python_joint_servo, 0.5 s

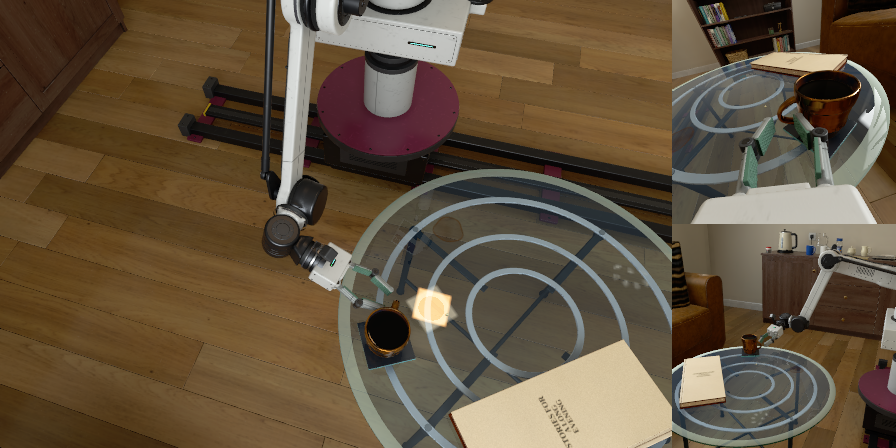R joints 6 80 158 74 85 91, 769 163 61, 18 94 -28, 98 -19 0, 30. Torso joints 60. Base. Camera 1132 197 954, -49 -17 -86, -29 96 -3
arm.servo_j([0.103, 1.399, 2.749, 1.288, 1.490, 1.591])
arm.gripper.move(0.030)
torso.move(0.060)
base.move(0.000, 0.000, 0.000)

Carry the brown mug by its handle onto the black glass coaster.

arm.servo_j([0.185, 1.256, 2.695, 1.288, 1.570, 1.568])
arm.gripper.move(0.063)
